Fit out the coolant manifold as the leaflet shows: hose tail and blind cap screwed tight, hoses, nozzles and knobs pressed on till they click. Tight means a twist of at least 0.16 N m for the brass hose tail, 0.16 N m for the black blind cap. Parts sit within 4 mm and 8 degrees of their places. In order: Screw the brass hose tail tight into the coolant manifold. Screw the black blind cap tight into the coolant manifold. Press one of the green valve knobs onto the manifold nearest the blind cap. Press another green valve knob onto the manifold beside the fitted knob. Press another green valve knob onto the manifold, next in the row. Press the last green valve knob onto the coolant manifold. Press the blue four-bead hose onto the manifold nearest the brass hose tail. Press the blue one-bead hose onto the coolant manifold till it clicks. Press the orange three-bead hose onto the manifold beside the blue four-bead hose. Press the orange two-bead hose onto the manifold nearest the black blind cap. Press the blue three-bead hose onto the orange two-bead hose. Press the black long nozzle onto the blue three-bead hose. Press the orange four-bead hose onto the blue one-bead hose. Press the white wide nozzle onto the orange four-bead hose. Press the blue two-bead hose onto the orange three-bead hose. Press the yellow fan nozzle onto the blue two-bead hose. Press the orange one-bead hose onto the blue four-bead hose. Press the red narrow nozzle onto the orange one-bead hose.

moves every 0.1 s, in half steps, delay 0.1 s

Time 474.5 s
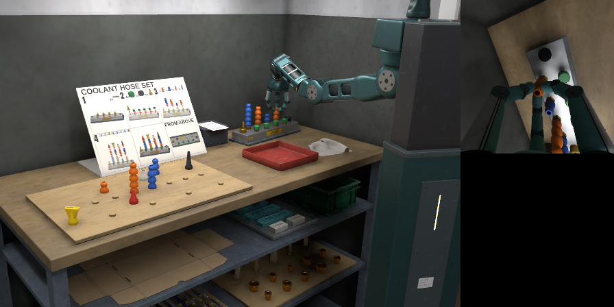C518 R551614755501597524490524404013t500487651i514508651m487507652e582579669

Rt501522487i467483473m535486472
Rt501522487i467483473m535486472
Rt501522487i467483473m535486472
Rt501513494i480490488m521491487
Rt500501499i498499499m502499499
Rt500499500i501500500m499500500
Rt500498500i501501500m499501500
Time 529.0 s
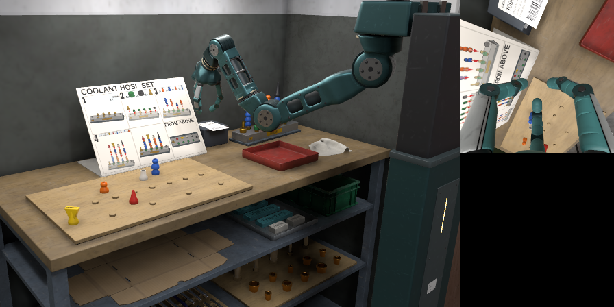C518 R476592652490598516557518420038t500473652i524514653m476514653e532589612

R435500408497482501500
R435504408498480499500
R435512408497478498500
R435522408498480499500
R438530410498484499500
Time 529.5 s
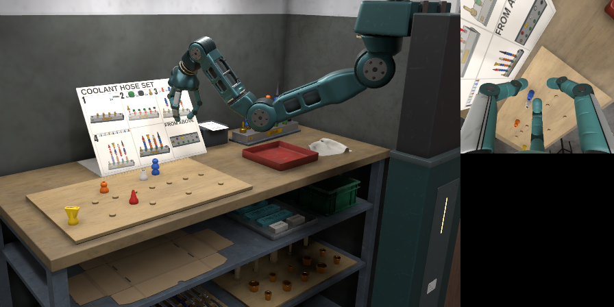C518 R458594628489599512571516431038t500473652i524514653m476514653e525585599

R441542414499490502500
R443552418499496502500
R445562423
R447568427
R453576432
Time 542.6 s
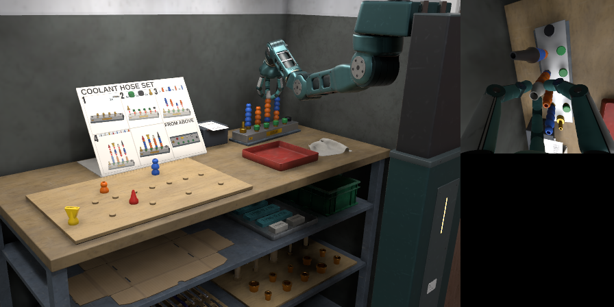C518 R541598744496596528505528404025t500480652i519511652m483510652e567573655

Rt500494501i505503501m494503501
Ri500500501
hold
hold
hold
hold
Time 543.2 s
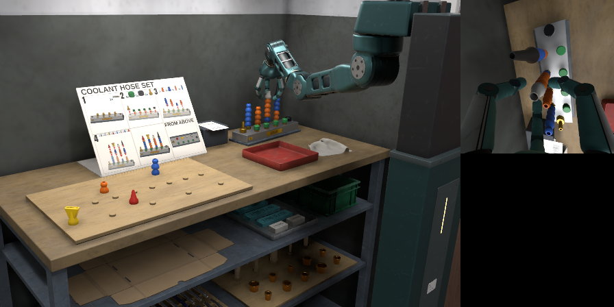C518 R540598745496596528505528404043t500470653i526515653m474515653e567573655

R498470499
R495444493
R476442466500498500500
R454464435498496499500
R438482415498494499500
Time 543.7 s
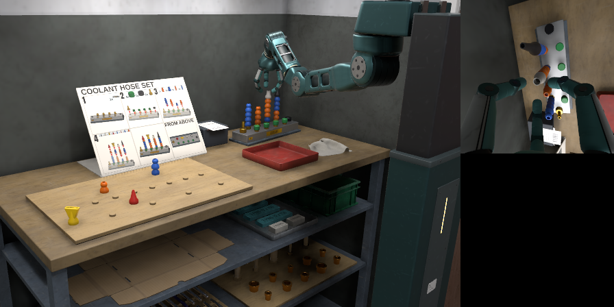C518 R538589740496596528506528404043t500470653i526515653m474515653e565570655

R433494407497492498500
R433500407497492498500
R435502408497492498500
R434502405497492498500
R434502405497494498500
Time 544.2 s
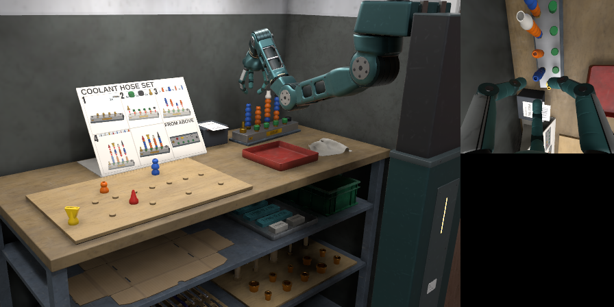C518 R521587717495596526513527405043t500470653i526515653m474515653e555580646

R433500407498494499500
R433502407498492499500
R435500408497492498500
R435500408497492498500
R435500408497494501500
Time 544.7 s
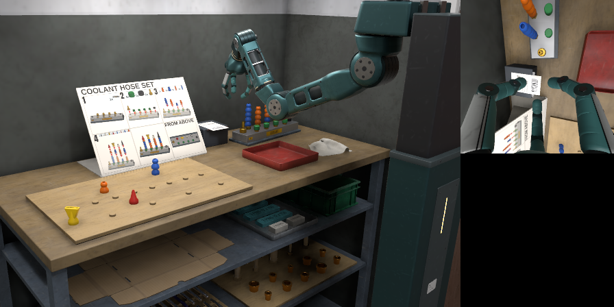C518 R504587693495597525519525405043t500470653i526515653m474515653e544585633

R435502408497494501500
R435500408498492499500
R435500408497492498500
R435500408497492498500
R435500408498492499500
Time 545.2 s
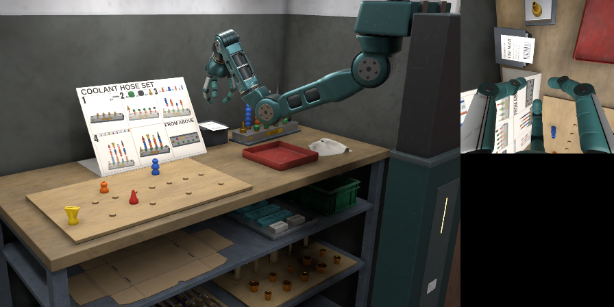C518 R487588669493597522525523406043t500470653i526515653m474515653e533586619

R434498410498492499500
R434500410498494499500
R435504408498492499500
R435508408498490499500
R437516412497490501500
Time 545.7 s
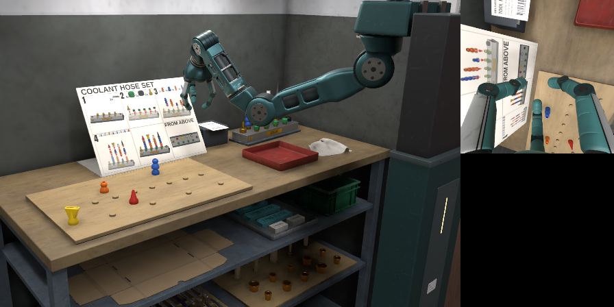C518 R469588645493598521532522408043t500470653i526515653m474515653e525582604

R437526412497492501500
R441538414
R441546417
R445558423
R449566428
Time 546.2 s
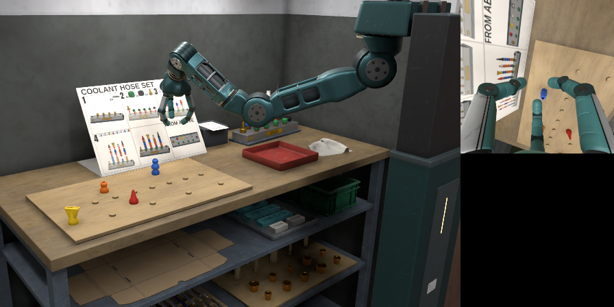C518 R454597622493598519536521409043t500470653i526515653m474515653e520579590

R454574435
R457576441
R468564455
R477546467
R488526484
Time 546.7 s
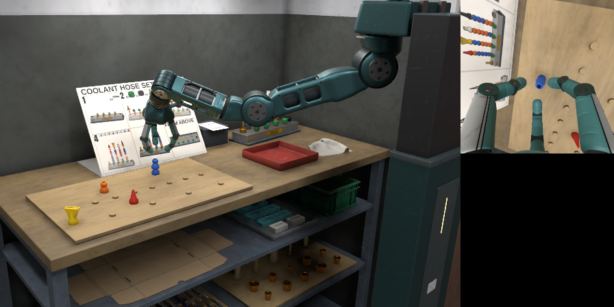C518 R443615608493598519536521409043t500470653i526515653m474515653e518576581

hold
hold
hold
hold
R499518502
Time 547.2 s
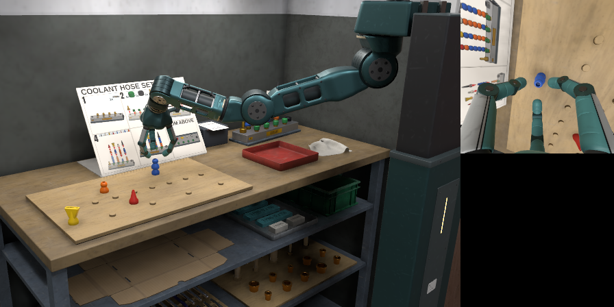C518 R442617606492598519536521409043t500470653i526515653m474515653e518575580

R498536503
R498540503
R498530503
R500516500
hold
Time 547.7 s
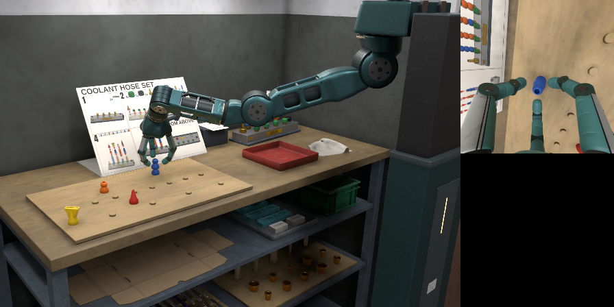C518 R442624607492598519536521409043t500470653i526515653m474515653e518576580

hold
R500500500
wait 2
Rt500503500i498499500m503499500
Rt500505500i496497500m504497500
Rt500505500
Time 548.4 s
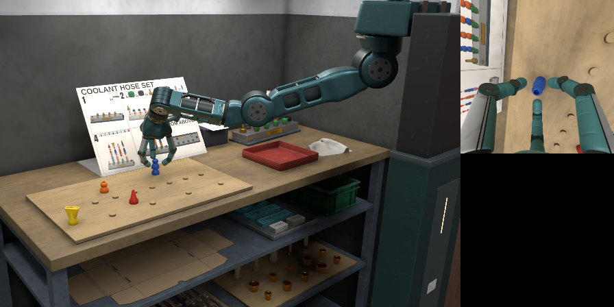C518 R442625607492598519536521409041t500471653i525514653m475514653e518576580

Rt500505500i496497500m505497500
Rt500505500i496497500m505497500
Rt500505500i496497500
Rt500505500i495497500m505497500
Rt500505500i495497500m505497500
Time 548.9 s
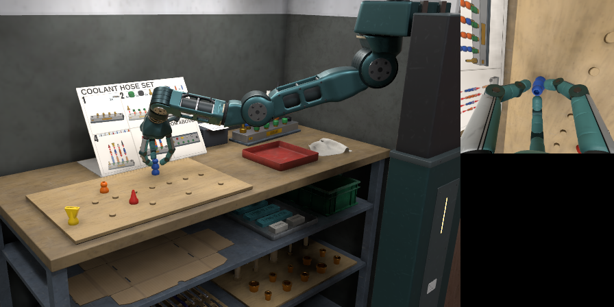C518 R442625607492598519536521409026t500479653i519511653m482511653e518576580

Rt500505500i495497500m505497500
Rt500505500i495497500m505497500
Rt500501500i495497500m501499500
Rt500510494i487493492m513492492
Rt500520488i475486482m526485482
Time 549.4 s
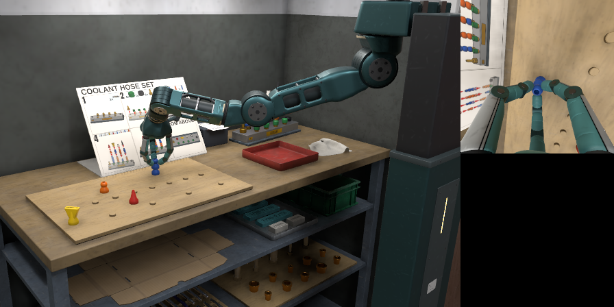C518 R442624607492598519536521409016t500483653i514508654m485508654e518576580

Rt500522487i473485480m527484480
Rt500519489i476486483m524486483
hold
hold
R500488500t500520489i476486482m525486482
R500476500
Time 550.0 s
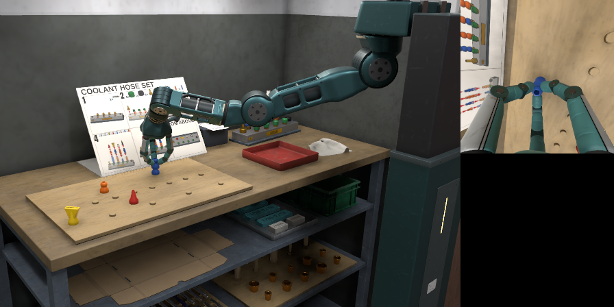C518 R442625607492598519536521409013t500485652i513508652m487507652e518576580

R500472500t500521488i474485481m526485481
R500476500
R500484500t500522488i473484480m527484480
Rt500522487
Rt500523487i472484479m528483479
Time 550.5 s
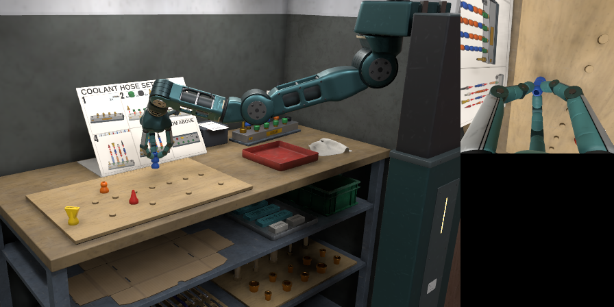C518 R442619607492598519536521409013t500485652i513507652m487507652e518575580

Rt500523486i472483478m529483478
R503496504t500524486i471483477m529483477
R513478519t500524485m530482476
R525456537500504500500t500525485i470482476
R537436553500506500500i469482475m531482475
R544424564500508500500t500526484i468481474m532481474
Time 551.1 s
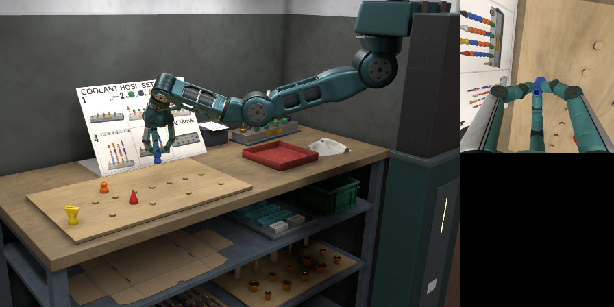C518 R444615610492598519535521409013t500485652i513507652m487507652e519578582

R547418568499508497500
R548418570499508497500
R548422573501506498500
R554430576500506500500
R557444582500510500500
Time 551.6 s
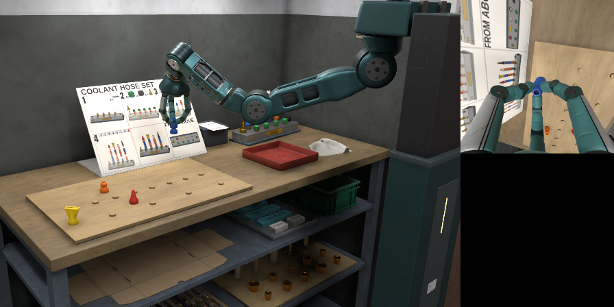C518 R456594628494598520530521407013t500485652i513507652m487507652e520577592

R562460590501512498500
R564478594501512498500
R566492595500512500500
R565500596500512500500
R567500597501512498500
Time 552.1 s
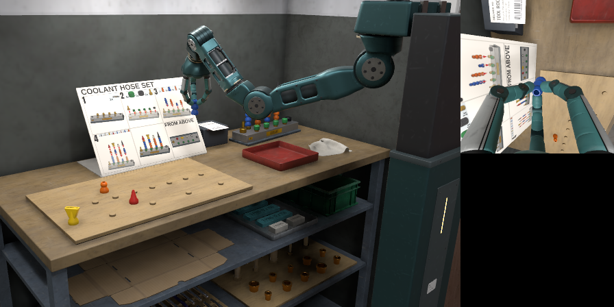C518 R472585651495598520521521404013t500485652i513507652m487507652e523578606

R567500597501512498500
R568500596500512500500
R566500595500512500500
R566500595501512498500
R565498596501512498500
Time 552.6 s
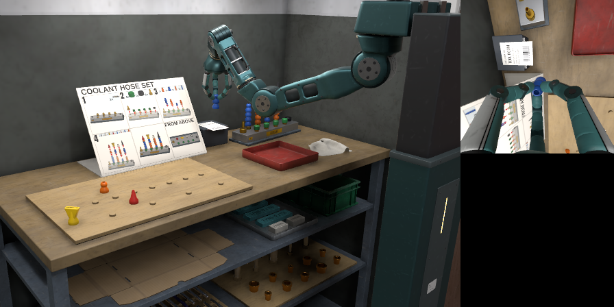C518 R489585676498598520510520403012t500485652i513507652m487507652e532579622

R567498597502512501500
R567500597502512501500
R568500596502510501500
R566498595500510500500
R566498595500512500500
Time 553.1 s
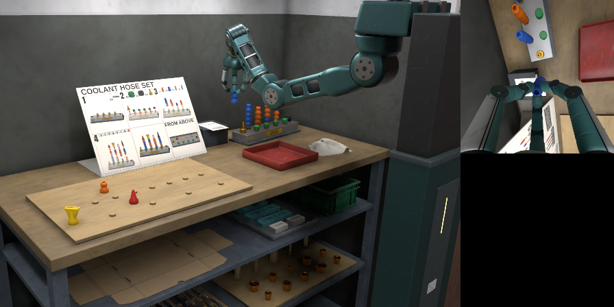C518 R507585701500598521500521402012t500485652i513507652m487507652e542576637

R565498596502512501500
R566500595502512501500
R566502595502512501500
R561508587502512501500
R542524560
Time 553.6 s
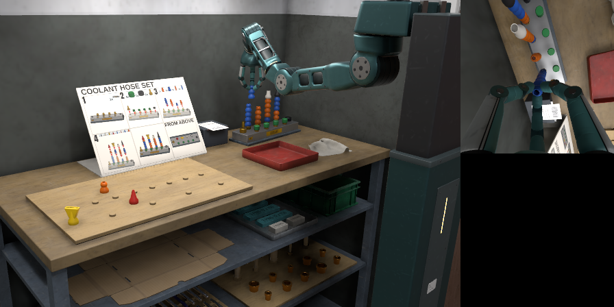C518 R524585726503598520490520403012t500485652i513507652m487507652e552566650

R521536532
R503530511
R499512502501500498500
hold
hold
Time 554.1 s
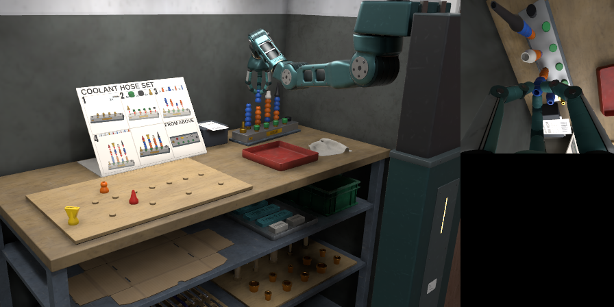C518 R530591734503598520487521403012t500485652i513507652m487507652e556564653

hold
hold
R502518497503500502500
R504534493504500505500
R505536496
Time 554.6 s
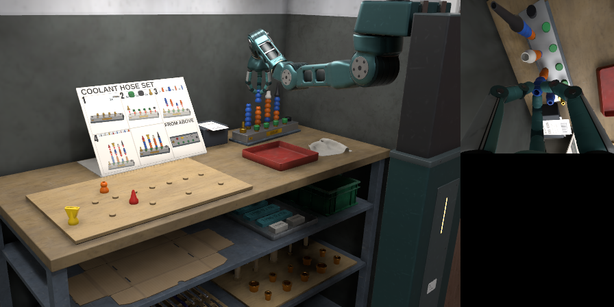C518 R530592734503598522487522403012t500485652i513507652m487507652e556566652

R502524501502500501500
R502520501
R500520500
R500512500
hold
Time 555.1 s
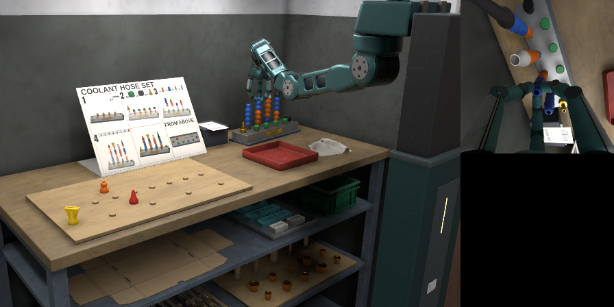C518 R530599734501597523487523404012t500485652i513507652m487507652e558573651

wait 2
Rt500514493i482489489m517489489
Rt500500499i499500500m501500500
Rt500499500i501500500m499500500
Rt500499500i501501500m499501500
Rt500499500i501501500m499501500
R500506500t500498500i502501500m498501500
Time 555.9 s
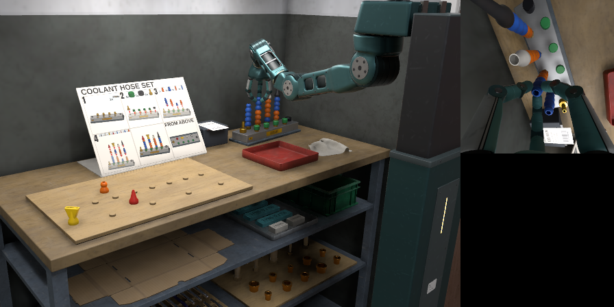C518 R530599734501597523487523404017t500482652i514508652m485509652e558573651

Rt500491500i508505500m492505500
Rt500485500i512507500m486508499
Rt500489500m487507500
Rm493504500
Rm499501500
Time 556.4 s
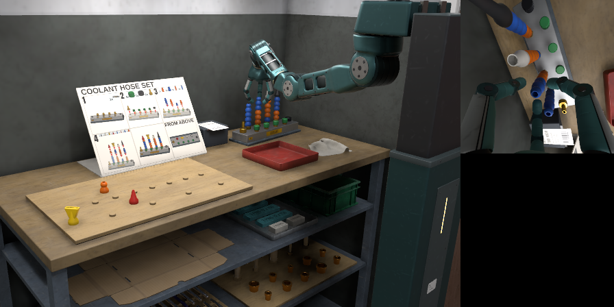C518 R530600734502597523487523404044t500469652i525515652m473516652e558573651

Rm501500500
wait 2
R500472496
R503448486
R506450453490498501500
R511476419481496501500
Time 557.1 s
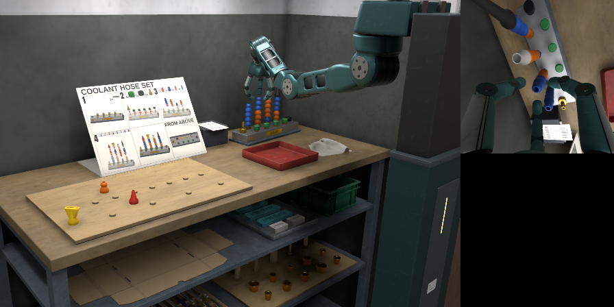C518 R530595733501597523487523404046t500469652i527515652m473516652e557572651

R514492398475494500500
R514504393475492500500
R513526404477494501500
R510548421479496500500
R506558453487498499500
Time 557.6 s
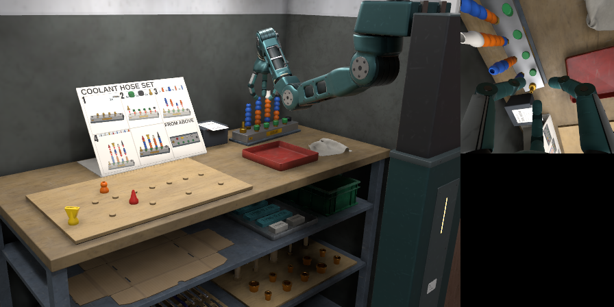C518 R534593709500600506491506401046t500469652i527515652m473516652e558582647

R503554479
R501534494
hold
hold
R500500500
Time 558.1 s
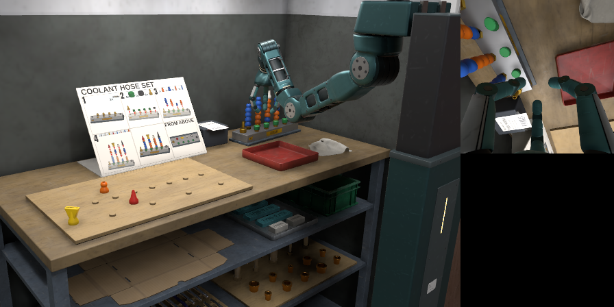C518 R535603702500600500492500400046t500469652i527515652m473516652e559590643

hold
B496500506
B490500518
B482499532
R500496493 B475499544
R499496494500498500500 B468498554
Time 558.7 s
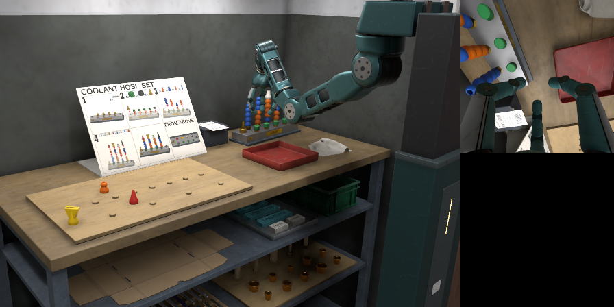C518 R531604696500600500497500400046t500469652i527515652m473516652e558590637

B463498563
R501498498 B458497571
R501500498 B455497576
B453497579
B453497580
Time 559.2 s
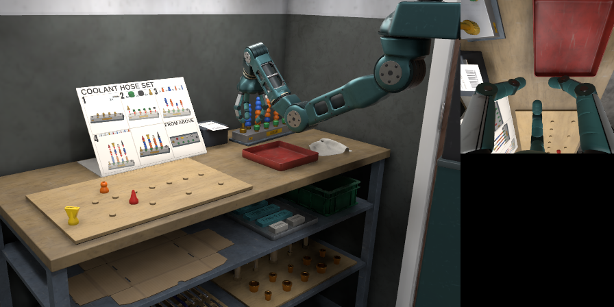C518 R516604660500600500521500402046t500469652i527515652m473516652e557590610

B454497580
B456497576
B459497569
B464498561
B470498552
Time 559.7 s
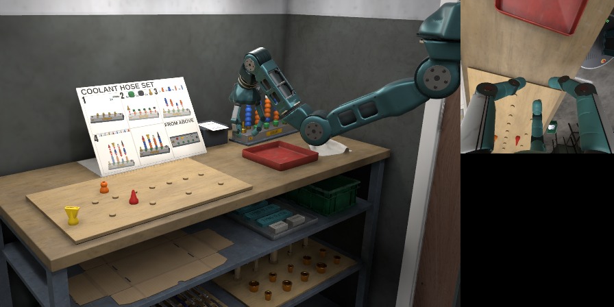C518 R512603614500600500547500412046t500469652i527515652m473516652e564590577

B476499541
R497502503 B483499529
B491499515
R500502504 B500499507
B510499506
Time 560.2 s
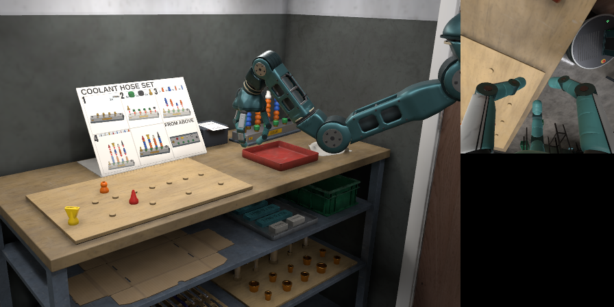C518 R514603592500600500558500419046t500469652i527515652m473516652e571590563

B522500513
B534500522
B544501529
R493504498 B553501534
R495502497 B560502539
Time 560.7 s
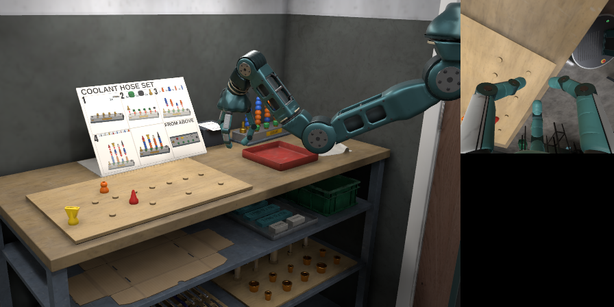C518 R499603588500600500562500421046t500469652i527515652m473516652e557590561

B565502541
B568503543
B570503543
B570503543
B567503540
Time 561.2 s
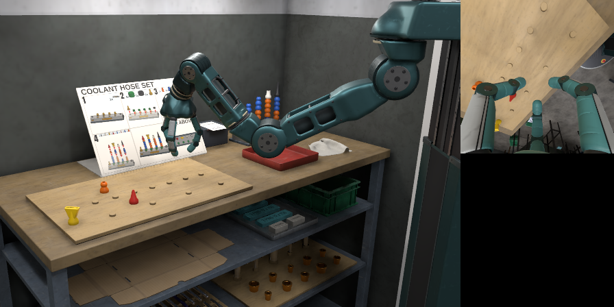C518 R460603568500600500573500431046t500469652i527515652m473516652e522590550

B561502537
B554502532
B546502527
B536501522
B525501513
